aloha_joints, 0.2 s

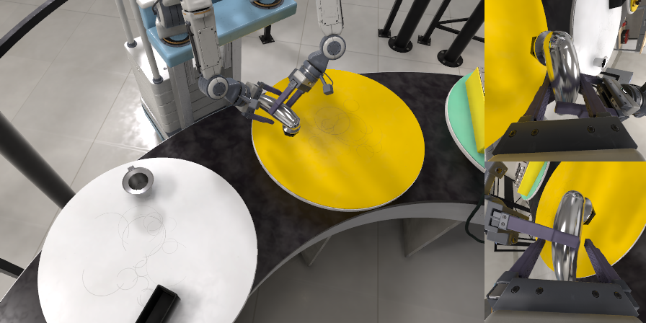R joints 10 33 124 82 52 94, 697 -68 250, 27 74 -62, 21 -67 -71, 80. L joints -12 39 105 66 49 145, 707 -75 251, 0 -71 -71, 7 -71 70, 52. Torso joints 760. Camera 1213 -550 1085, -43 29 -86, 55 83 1
[-0.203, 0.673, 1.824, 1.148, 0.861, 2.531, 0.65, 0.177, 0.582, 2.161, 1.426, 0.902, 1.644, 1.00, 0.760]

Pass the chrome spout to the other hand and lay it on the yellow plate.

[-0.202, 0.671, 1.826, 1.149, 0.863, 2.530, 0.52, 0.212, 0.557, 2.165, 1.381, 0.921, 1.666, 1.00, 0.760]
